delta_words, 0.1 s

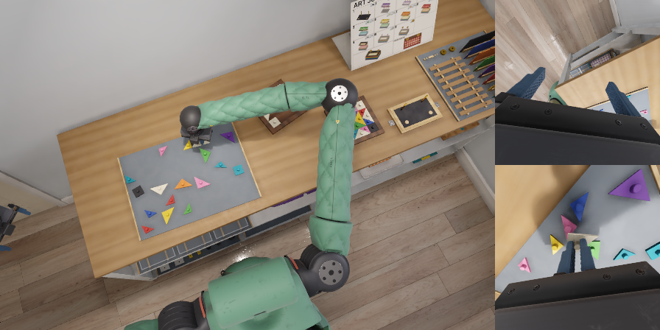R -202 1364 567, -1 100 0, 98 1 -17, 11. L -752 1177 182, 0 100 0, 34 0 94, 110. Camera 2222, -1 95 32, 100 1 0

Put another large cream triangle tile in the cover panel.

R right 52 up 1 away 21 ccw 2 tipright 1 close 11 L right 0
